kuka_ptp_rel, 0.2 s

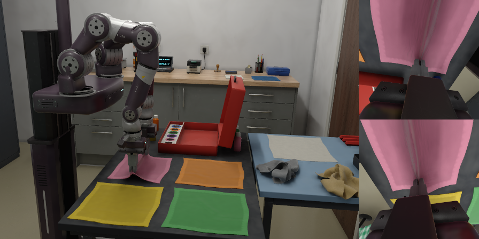R joints -2 38 52 110 0 -19 -88, 259 -184 37, 0 0 -100, 100 -1 0, 3. L joints -43 49 30 108 -1 -8 -47, 268 -5 38, 0 0 -100, -100 1 0, 4. Torso joints 812. Base. Camera 569 -1372 586, -11 95 -28, 99 12 1

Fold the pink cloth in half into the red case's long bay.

R: PTP_REL {A1 0.11, A2 -5.19, A3 -1.48, A4 4.54, A5 -0.08, A6 2.14, A7 -0.03}
R: GRIP(0.0)
L: PTP_REL {A1 0.00, A2 -4.75, A3 -0.71, A4 3.47, A5 -0.17, A6 2.00, A7 0.17}
L: GRIP(5.6)
